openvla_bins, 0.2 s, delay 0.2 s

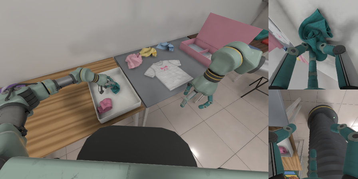R 275 57 497, -15 69 71, 1 72 -69, 89, tips 0 -53 147, 46 26 146, -46 26 147. L -166 -47 783, 55 17 82, -62 74 27, 3, tips 0 15 146, 6 -4 146, -5 -5 146. Base. Head 3 52. Camera 1425, 0 -62 -79

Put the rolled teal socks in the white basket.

128 128 128 128 128 128 162 128 128 128 128 128 128 128 128 128 125 131 127 130 128 123 0 128 128 128 128 128 128 128 128 128 128 128 128 128 128
